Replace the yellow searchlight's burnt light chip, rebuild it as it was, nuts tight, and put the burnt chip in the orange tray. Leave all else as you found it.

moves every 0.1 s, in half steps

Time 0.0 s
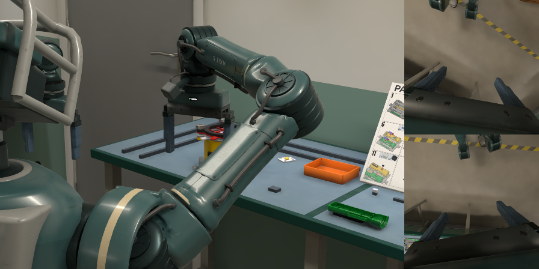C516 R496596566500600499408500540110e531553501 L418607605501600500409501541110e348566578

hold
R500496500 L500496500
R500484500e500484500 L500484500e500484500
R500466500e500466500 L500466500e500466500
R500452500e500454500 L500452500e500454500
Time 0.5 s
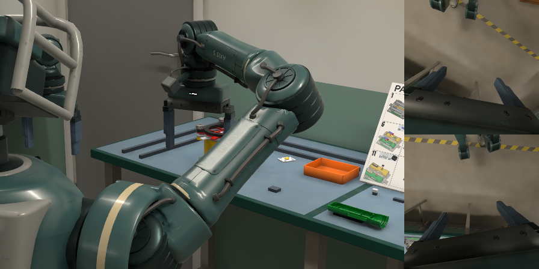C516 R496592566500600499408500540110e531550501 L418603605501600500409501541110e348563578

R500444500e498452500 L500446500e502452500
R500446500e498452500 L500448500e502452500
R500454500e500456500 L500454500e500456500
R500460500e500456500 L500458500e500456500
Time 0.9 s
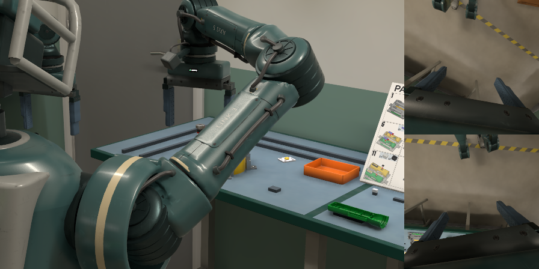C516 R496581566500600499408500540110e530540501 L418592605501600500409501541110e348553578

R500458500e500456500 L500458500e500456500
R500458500e500456500 L500458500e500456500
R500468500e504460499 L500468500e498460500
R500486500e504476499 L500484500e498476500
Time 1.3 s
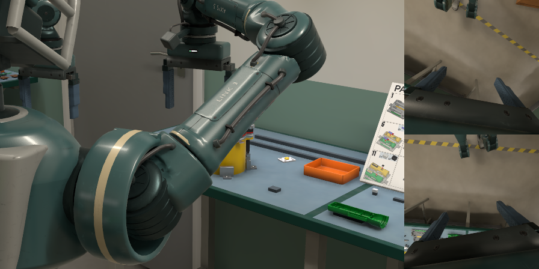C516 R496573566500600500408500540110e530531501 L418585605501600500409501541110e348543578

hold
hold
hold
hold
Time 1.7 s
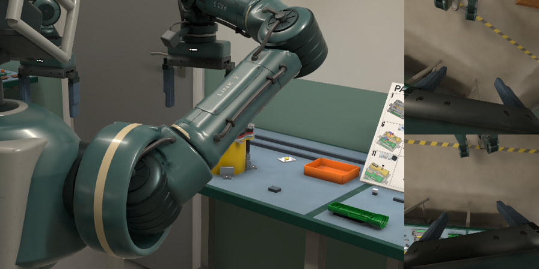C516 R496572566500600499408500540110e531530501 L418584605501600500409501541110e348543578

hold
L500500500 B502501499
B507504498
B513507496
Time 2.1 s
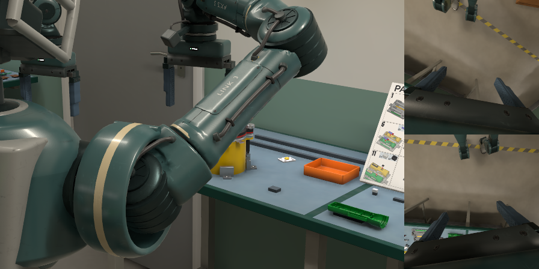C516 R496572568500600500408500540110e531530502 L418584607501600500409501541110e348543580

B519510494
R500500502 B524513491
B529517489
B534520488
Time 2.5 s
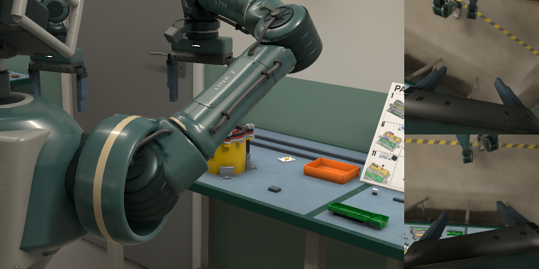C516 R497572578500600500409500542110e530530510 L420584619501600500410501544110e350543592

B540522487
B545524484
B549526482
B553529481
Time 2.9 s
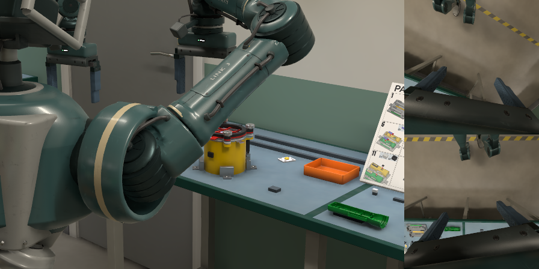C516 R500572596500600500412500547110e530530526 L426584641501600500412501548110e353543616

B556530481
B558532480
B560533479
B564535478
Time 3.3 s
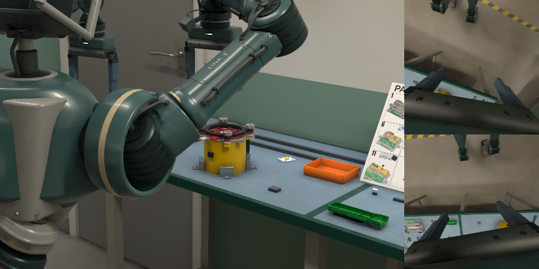C516 R505572619500600500415500552110e530530547 L433584668501600500415501553110e360543647

B566535477
B567535477
B566535477
B566536477
